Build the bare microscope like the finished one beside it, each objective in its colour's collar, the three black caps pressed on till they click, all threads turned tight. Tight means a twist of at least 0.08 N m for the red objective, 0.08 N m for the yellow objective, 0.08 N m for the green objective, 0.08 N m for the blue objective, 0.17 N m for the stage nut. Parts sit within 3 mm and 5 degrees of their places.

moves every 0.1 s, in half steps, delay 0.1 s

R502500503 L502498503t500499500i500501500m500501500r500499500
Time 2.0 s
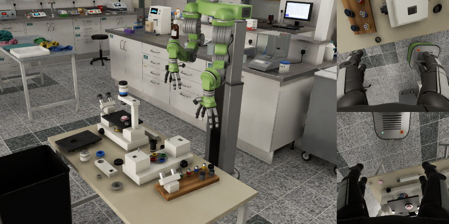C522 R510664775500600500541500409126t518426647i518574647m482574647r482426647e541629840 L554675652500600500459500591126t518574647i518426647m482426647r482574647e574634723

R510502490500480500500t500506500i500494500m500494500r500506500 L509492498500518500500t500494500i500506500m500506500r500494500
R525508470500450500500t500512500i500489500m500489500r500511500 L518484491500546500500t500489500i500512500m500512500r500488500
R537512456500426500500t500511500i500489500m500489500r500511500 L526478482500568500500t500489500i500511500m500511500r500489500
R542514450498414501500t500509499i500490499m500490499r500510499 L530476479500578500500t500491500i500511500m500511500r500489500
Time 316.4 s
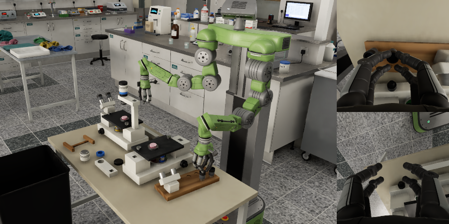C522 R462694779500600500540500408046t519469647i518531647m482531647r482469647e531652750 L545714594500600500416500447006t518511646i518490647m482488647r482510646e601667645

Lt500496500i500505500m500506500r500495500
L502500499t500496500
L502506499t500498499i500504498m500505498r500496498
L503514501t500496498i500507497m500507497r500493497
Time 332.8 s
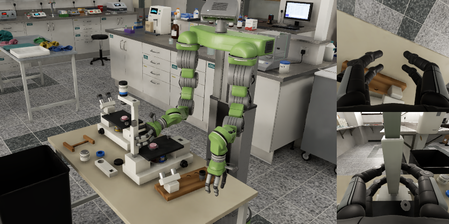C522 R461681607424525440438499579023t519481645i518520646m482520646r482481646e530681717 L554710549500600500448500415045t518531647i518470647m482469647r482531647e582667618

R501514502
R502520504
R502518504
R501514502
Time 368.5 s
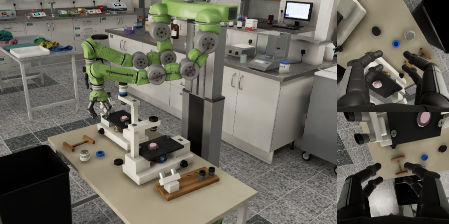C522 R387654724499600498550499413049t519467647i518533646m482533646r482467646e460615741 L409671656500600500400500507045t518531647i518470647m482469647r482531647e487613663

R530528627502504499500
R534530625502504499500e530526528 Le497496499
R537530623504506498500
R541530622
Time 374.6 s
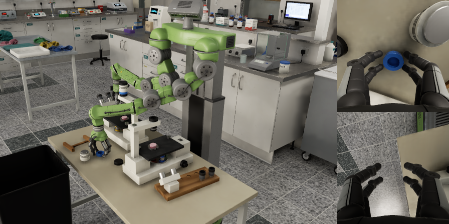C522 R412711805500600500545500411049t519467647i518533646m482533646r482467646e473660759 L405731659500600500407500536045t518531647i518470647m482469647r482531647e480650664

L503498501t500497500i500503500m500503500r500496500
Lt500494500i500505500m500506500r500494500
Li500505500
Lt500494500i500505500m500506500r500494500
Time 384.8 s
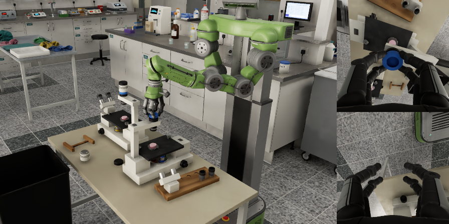C522 R482696796500600500545500411049t519467647i518533646m482533646r482467646e543646750 L483654624497600499440497420025t519520646i518479646m482479646r482520646e556615643

L504502500500492500500i503530486m504529487r504472488
L504504500500500500500i504530486m504529487r504472488
L504506498500512500500i504530486m504529487r504472488
L504508498500510500500i504530486m504529487r504472488
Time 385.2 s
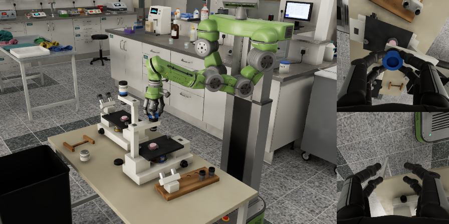C522 R483696796500600500545500411049t519467647i518533646m482533646r482467646e544645750 L483655625497600498440497420025t519520646i518479646m482479646r482520646e556615643

L504508498500498500500i504530486m504529487r504472488
Li504530486m504529487r504472488
Li504530486m504529487r504472488
Li504530486m504529487r504472488
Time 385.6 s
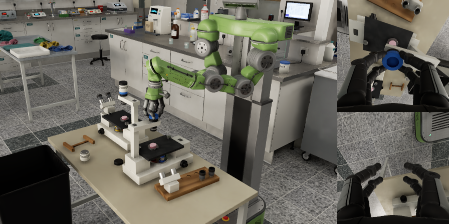C522 R483696796500600500545500411049t519467647i518533646m482533646r482467646e543645750 L483656624497600498439497420025t519520646i518479646m482479646r482520646e557616643

Li504530486m504529487r504472488
Li504530486m504529487r504472488
L503506501t498480491i504530486m504529487r504472488
L503508501i504530486m504529487r504472488
Li504530486m504529487r504472488
Lt499484493i503525489m503524490r503477491
Lt499494498i501510497m501510497r501491497
L504506498t500501500i500499500m500499500r500501500
Lt500501500i500499500m500499500
Lt500501500i500499500m500499500r500501500
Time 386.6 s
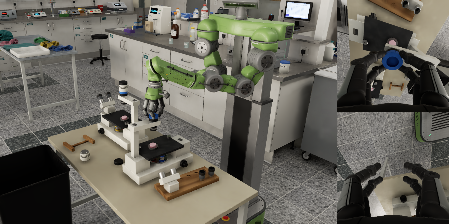C522 R483696796500600500545500411049t519467647i518533646m482533646r482467646e543645750 L483656625497600498440497420029t519522646i518477646m482477646r482521646e557616643

Lt500502500i500498500m500499500r500502500
Lt500505500i500495500m500496500r500506500
Lt499508500i500492501m500493500r500510501
Lt499508501i500492501m500492500r500510501
Lt500504501i500497501m500496500r500505501
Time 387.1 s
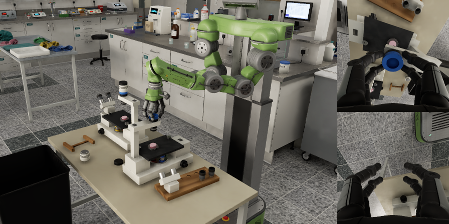C522 R483696796500600500545500411049t519467647i518533646m482533646r482467646e543646750 L483657624497600498439497420042t519529646i518471646m482472646r482529646e557617643

Lt500501500r500501500
Lt500499500r500499500
Li500501500
Lr500499500
hold
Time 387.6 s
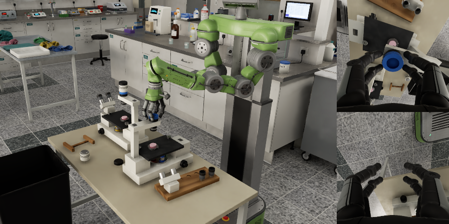C522 R483696796500600500545500411049t519467647i518533646m482533646r482467646e544645750 L483657624497600498440497420045t518530647i518469647m482469646r482531647e557617643

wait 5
L504480500
L507460497t500503500i500497500m500498500r500502500
L517446484500504500500t500509500i500492500m500492500r500508500
L529450467500508500500t500514500i500487500m500487500r500513500
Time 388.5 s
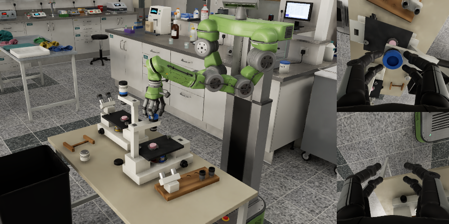C522 R483696796500600500545500411049t519467647i518533646m482533646r482467646e544645750 L483653624497600498439497420046t518531647i518469647m482469646r482531647e557614643

L541466449500510500500t500516500i500483500m500483500r500517500
L546488436501510497500t500517500i500482500m500482500r500518500
L544514432501512497500t500517500i500482500m500482500r500518500
L537534435499512498500t500516500i500483500m500483500r500517500
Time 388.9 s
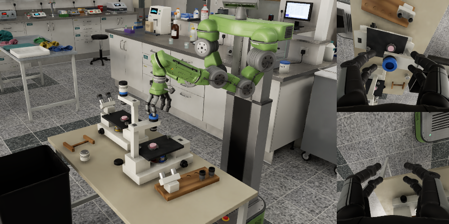C522 R483696796500600500545500411049t519467647i518533646m482533646r482467646e544645750 L490646615497600499435497424083t518550647i518451647m482451647r482549647e561609639

L530550440499512498500
L524560446499512498500
L521566449500512500500
L519568454500510500500
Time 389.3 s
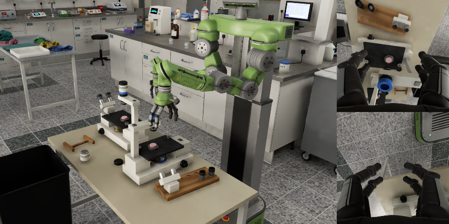C522 R483696796500600500545500411049t519467647i518533646m482533646r482467646e543645750 L496656602498600499428498431115t518566647i518435647m482435647r482565647e565615634

L518570457500510500500
L516570458500512500500
L514572459500512500500
L515574460499512498500
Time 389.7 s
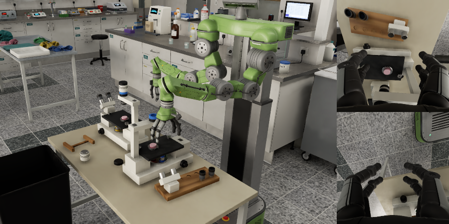C522 R483696796500600500545500411049t519467647i518533646m482533646r482467646e543645750 L499670593499600500423499437116t518566647i518434647m482434647r482566647e566623630

L514574463500512500500
L516574462500512500500
L514572463498510501500
L515574465498508501500
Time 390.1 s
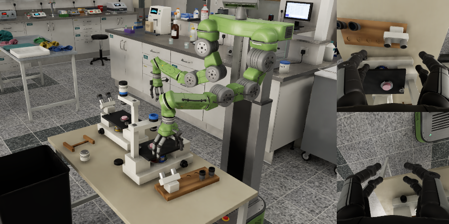C522 R483696796500600500545500411049t519467647i518533646m482533646r482467646e543645750 L501686585500600500417500444116t518566647i518434647m482434647r482566647e567629626

L514570467
L514562472
L510538483
hold
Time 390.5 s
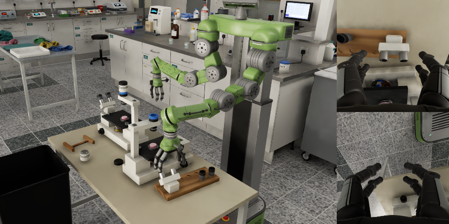C522 R483696796500600500545500411049t519467647i518533646m482533646r482467646e543645750 L504701578500600500416500446116t518566647i518434647m482434647r482566647e567634622

hold
L503498503500502500500
hold
hold
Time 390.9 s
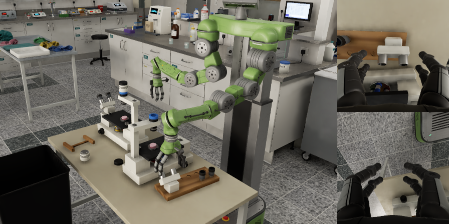C522 R483696796500600500545500411049t519467647i518533646m482533646r482467646e543645750 L504703578500600500415500447116t518566647i518434647m482434647r482566647e567635622

hold
L502516499
L501536497
L502548499
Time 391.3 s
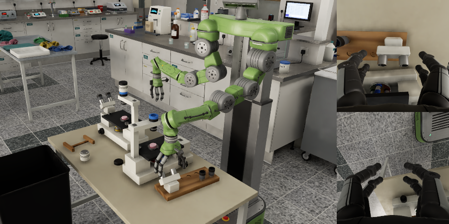C522 R483696796500600500545500411049t519467647i518533646m482533646r482467646e543645750 L504705578500600500415500447116t518566647i518434647m482434647r482566647e567635622

L502546499
L502546499
L503542501
L503526501
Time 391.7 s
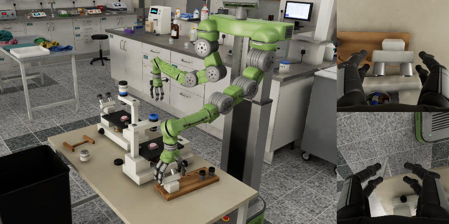C522 R483696796500600500545500411049t519467647i518533646m482533646r482467646e543645750 L504715577501600500415501447116t518566647i518434647m482434647r482566647e566637621

hold
hold
Lt500496500i500501500m500502500r500498500
Lt500494500i500503500m500504500r500496500
Lm500504500
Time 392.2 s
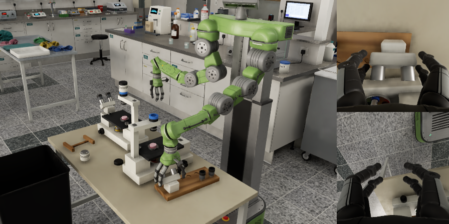C522 R483696796500600500545500411049t519467647i518533646m482533646r482467646e543645750 L504717577500600500415500447113t518564647i518435647m482435647r482564647e566637621

Li500503500m500504500r500497500
Lt500499500i500503500m500504500r500497500
Lt500499500i500503500m500504500r500497500
Lt500498500i500503500m500504500r500497500
Lt500497500i500503500m500504500r500497500
Lt500497500i500503500m500504500r500497500
Lt500497500i500503500m500500499r500496500
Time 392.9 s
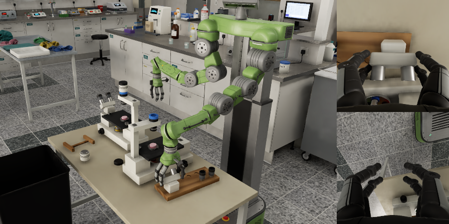C522 R483696796500600500545500411049t519467647i518533646m482533646r482467646e543645750 L504717577500600500415500447101t518558647i518441647m482443647r482558647e566637621

Lt500502500i500503500r500501500
Li500499500
Lt500487501i500519501m500522501r500480501
Lt500471498i500540496m500542496r500458496
Lt500461495i500555489m500556488r500443488
hold
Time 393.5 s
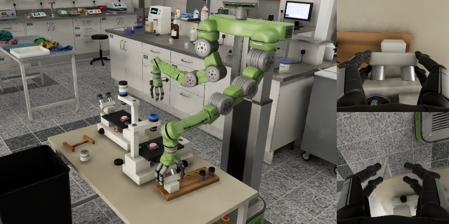C522 R483696796500600500545500411049t519467647i518533646m482533646r482467646e543645750 L504717577500600500415500447094t518555647i518446647m482446646r482555647e566637621

hold
hold
Lm500555488
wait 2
L503474501
L503448501500502500500
L506424508499518503500
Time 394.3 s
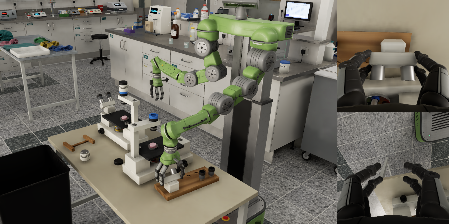C522 R483696796500600500545500411049t519467647i518533646m482533646r482467646e543646750 L504716578500600500415500447093t518555647i518446647m482446646r482555647e566638621

L512410521500538500500
L521400543500556500500
L524390559500568500500
L532394576501574497500
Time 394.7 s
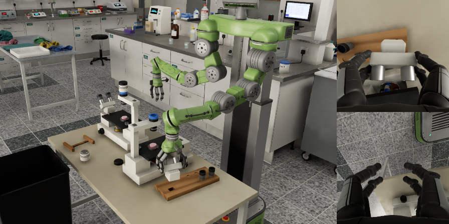C522 R483696796500600500545500411049t519467647i518533646m482533646r482467646e543645750 L505702580500600500407500463093t518555647i518446647m482446646r482555647e570636625

L532398577501572497500
L532416571501562497500
L525434557502550499500
L517462532502530499500
